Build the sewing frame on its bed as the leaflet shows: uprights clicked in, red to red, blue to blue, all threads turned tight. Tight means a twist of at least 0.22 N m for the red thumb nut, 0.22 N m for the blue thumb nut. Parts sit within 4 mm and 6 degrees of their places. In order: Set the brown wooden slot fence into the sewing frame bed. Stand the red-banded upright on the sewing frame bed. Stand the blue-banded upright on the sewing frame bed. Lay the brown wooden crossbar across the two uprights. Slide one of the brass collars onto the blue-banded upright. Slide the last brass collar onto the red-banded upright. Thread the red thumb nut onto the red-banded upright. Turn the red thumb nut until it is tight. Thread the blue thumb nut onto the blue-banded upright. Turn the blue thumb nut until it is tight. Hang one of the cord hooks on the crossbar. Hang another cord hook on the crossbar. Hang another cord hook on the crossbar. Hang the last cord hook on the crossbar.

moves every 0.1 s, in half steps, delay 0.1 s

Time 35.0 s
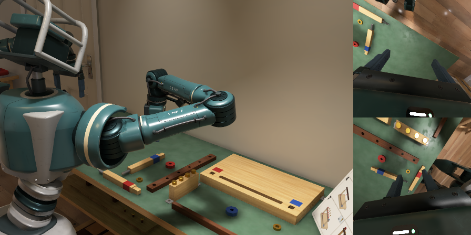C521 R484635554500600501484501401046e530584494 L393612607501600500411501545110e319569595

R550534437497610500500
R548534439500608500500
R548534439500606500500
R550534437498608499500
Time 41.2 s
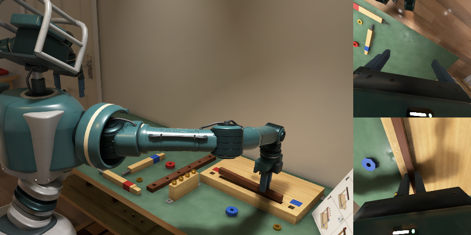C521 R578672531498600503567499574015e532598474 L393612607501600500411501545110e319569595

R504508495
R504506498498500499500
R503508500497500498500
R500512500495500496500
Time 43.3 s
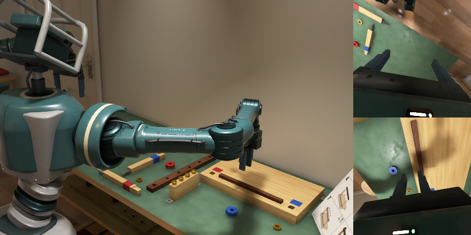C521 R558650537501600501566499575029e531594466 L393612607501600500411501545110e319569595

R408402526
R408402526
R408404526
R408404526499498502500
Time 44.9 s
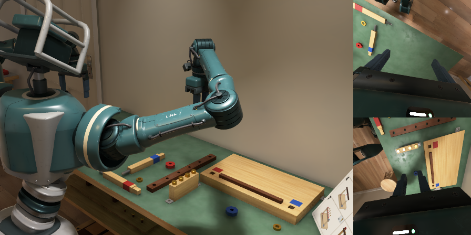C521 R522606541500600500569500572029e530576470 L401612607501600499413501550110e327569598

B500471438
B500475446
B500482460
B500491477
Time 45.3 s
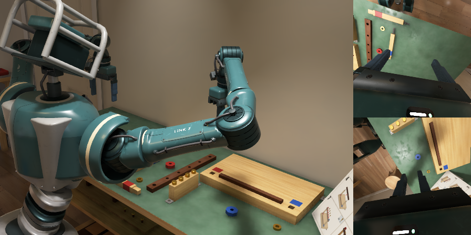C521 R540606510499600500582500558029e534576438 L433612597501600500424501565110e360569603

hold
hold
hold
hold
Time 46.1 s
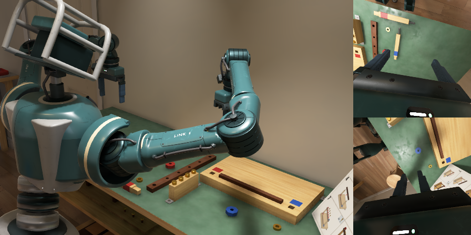C521 R541606507500600500583500556029e534576436 L436612596501600499426501567110e362569604

L510542470483470492460
L516568452472450487460
L521588438463434482460
L524600431458426483460e464550508
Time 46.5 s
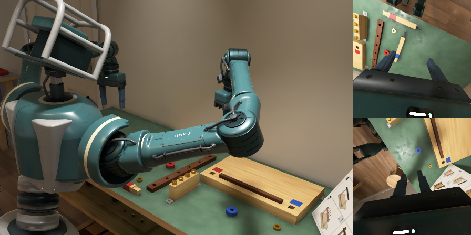C521 R541606507500600500583500556029e534576436 L439620590507599489414512550079e360573605

L526600429455426484500e465550504
L527602428450426487500e469556504
L526600429444428491500e476560505
L526598429441432496500e488558506
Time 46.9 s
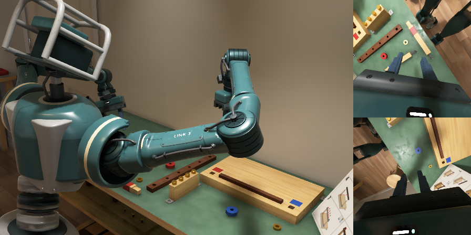C521 R541606507500600500583500556029e534576436 L444641575530590467405529491043e354585606

L526598429437436498500e500560507
L525594434436440499500e508560509
L522588441442446501500
L513570462463464500500
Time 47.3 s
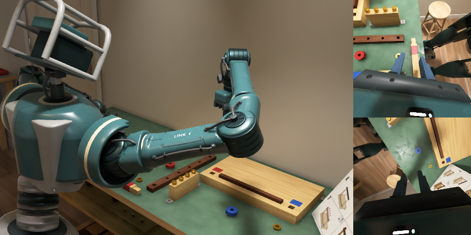C521 R541606507500600500583500556029e534576436 L449662561551570449422513439039e354597608

L507554480480480500500
L504528495
hold
hold
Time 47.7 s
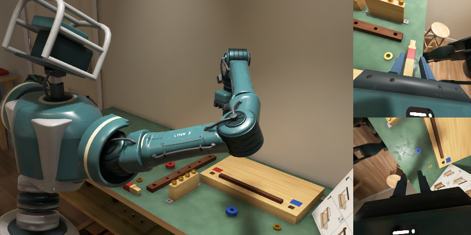C521 R541606507500600500583500556029e534576436 L451673556560560447434500425039e356605609

hold
L499516502
L499532502
L500538500
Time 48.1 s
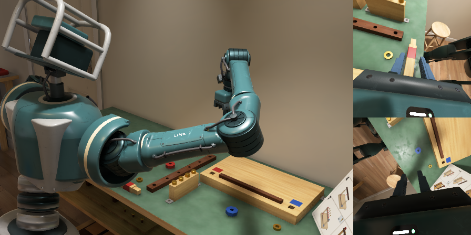C521 R541606507500600500583500556029e534576436 L451676556560560447434500425039e357607609

L500532500
L500528500
L499524502
L500516500
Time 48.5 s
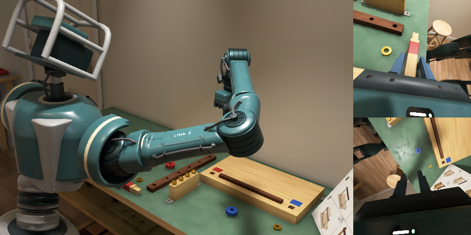C521 R541606507500600500583500556029e534576436 L451682556560560447434500425039e358610609

L500506500501500498500
hold
hold
hold
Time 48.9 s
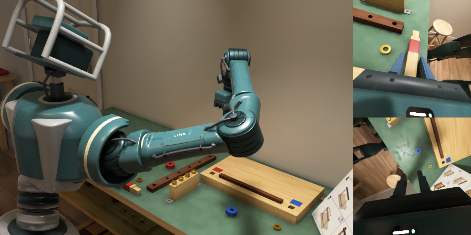C521 R541606507500600500583500556029e534576436 L451683556560560447434501425039e358611609

L502500501500500500461
hold
L500500500
hold
L500496500
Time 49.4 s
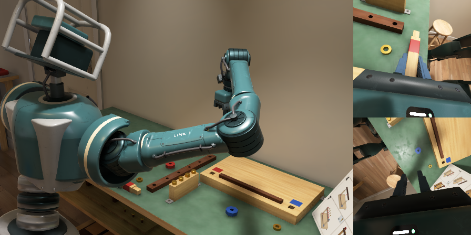C521 R541606507500600500583500556029e534576436 L451683556560560447434501425026e358611609

L502472501
L509448502505504496500
L529442504521520486500
L552450507534536475500e543476512
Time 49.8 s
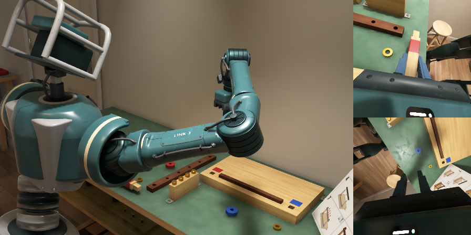C521 R541606507500600500583500556029e534576436 L453676556560561448432504427026e359606610

L566456509542544471500e558482513
L567460510543544470500e560486510
L567460510544544468500e557486508
L567460510544544468500e556488505
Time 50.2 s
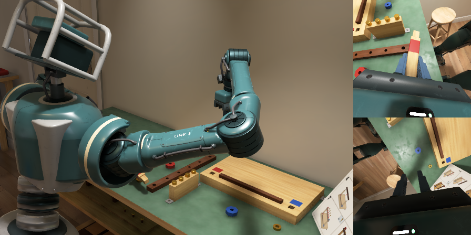C521 R541606507500600500583500556029e534576436 L464668558557564448419535453026e368604612

L567460510544546468500e558486503
L567460510544546468500e556488502
L567460510543546470500
L567460510542548471500
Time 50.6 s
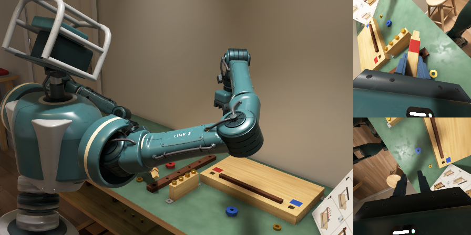C521 R541606507500600500583500556029e534576436 L479660560555567450422562497026e381601612

L567460510540548470500
L567460510540548470500
L567462510542550471500
L567462510542550471500
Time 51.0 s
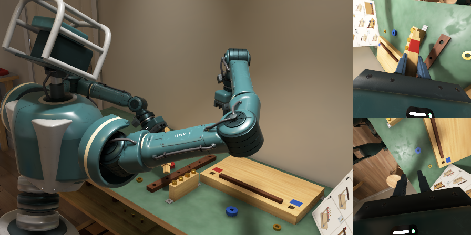C521 R541606507500600500583500556029e534576436 L493651562553570452444571542026e393601611

L567464510540550470500
L567466510540550470500e564492478
L567474510540550473500e564494475
L570480510540552473500e568500469
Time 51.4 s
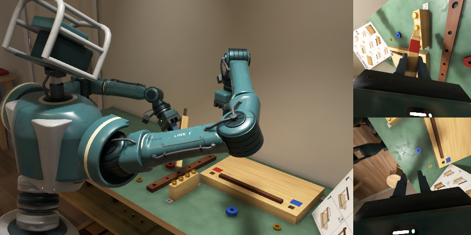C521 R541606507500600500583500556029e534576436 L507644564550573454480561577026e406601607

L567492510538554473500e571506466
L567496510538554473500e566504462
L567496510538554473500
L567500510538554473500
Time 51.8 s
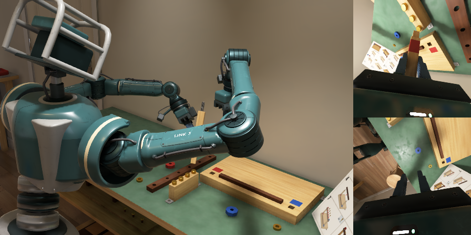C521 R541606507500600500583500556029e534576436 L522641566547576456524537590026e421601600

L563512510536552475500
L552526507532546477500
L531538506521530486500
L510544503508514493500
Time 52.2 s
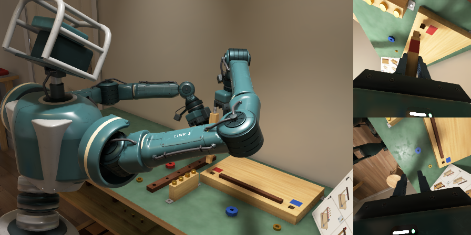C521 R541606507500600500583500556029e534576436 L535644567545579459561507579026e435604588

L500534503504506495500
L500520500505504496500
L500508500
hold
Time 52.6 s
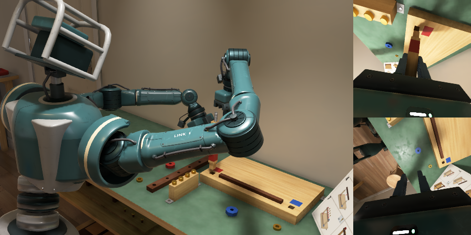C521 R541606507500600500583500556029e534576436 L536651568545579460567500575026e436608586

L499500502
hold
hold
hold
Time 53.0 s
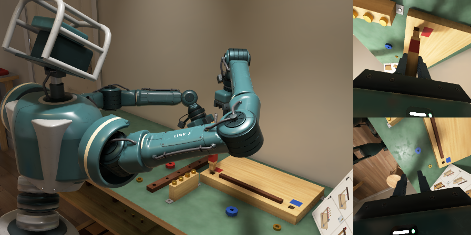C521 R541606507500600500583500556029e534576436 L536651568545580460567500574026e436608586

L501508498497500500500
L502514497
L502516497
L501514498504502498500
L500514500
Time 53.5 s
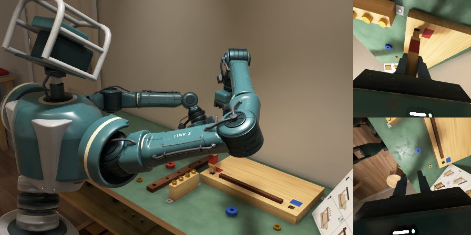C521 R541606507500600500583500556029e534576436 L537654568545579459567501574026e437609585

L499512502
L499514502
L500518500e501502498
L500522500
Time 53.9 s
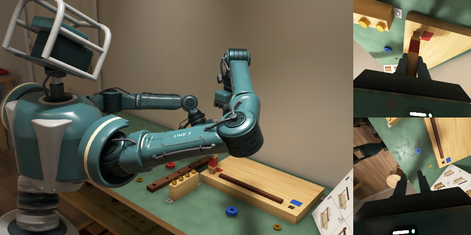C521 R541606507500600500583500556029e534576436 L537657568545580460567499574026e436611585

L500524500
L500524500
L500520500
L500516500
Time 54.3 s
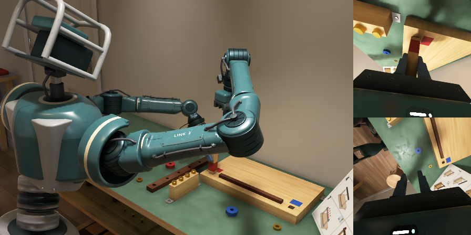C521 R541606507500600500583500556029e534576436 L537662568545580460567499574026e437613584

L500522500
L500528500
L501532498
L501532498
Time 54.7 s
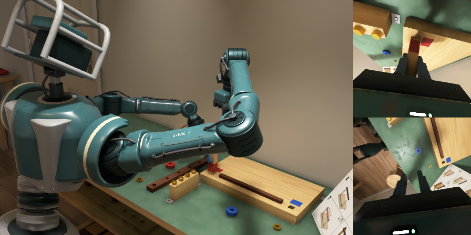C521 R540606507500600500583500556029e534576436 L537662568546579459567499574026e437613584

hold
hold
L501514498
L501498498
L501494498
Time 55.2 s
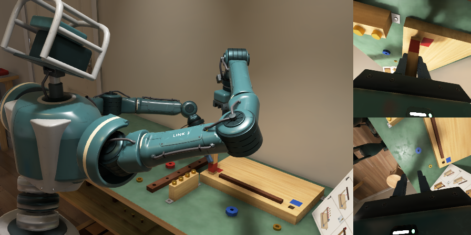C521 R541606507500600500583500556029e534576436 L537662568546579459567499574026e437613585

hold
hold
hold
L501494498502500501514
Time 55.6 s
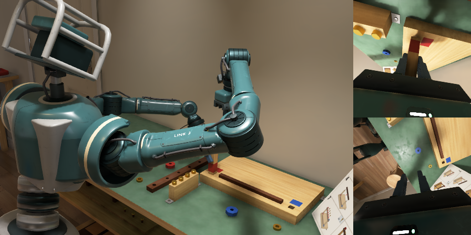C521 R541606507500600500583500556029e534576436 L537662568546579460567499574026e436613585

hold
hold
hold
L499498502
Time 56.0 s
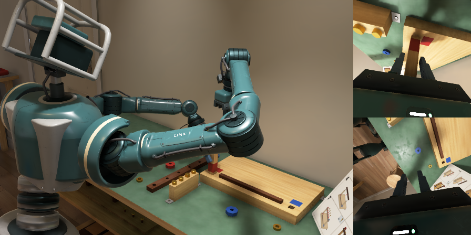C521 R541606507500600500583500556029e534576436 L537661568546579460567499574040e437613585

L487480510
L472460521
L441446536504500505500e447464558
L409442544508500509500e425450574
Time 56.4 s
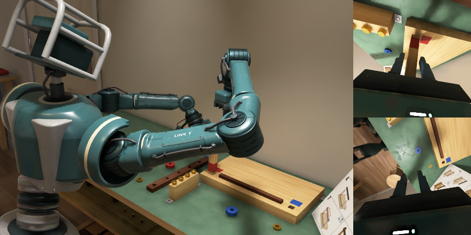C521 R541606507500600500583500556029e534576436 L531654572545580461567499574040e431609592

L390444547510502513500e412448571
L382448547511502516500e411450558
L382450547512502517500
L381454546512500517500
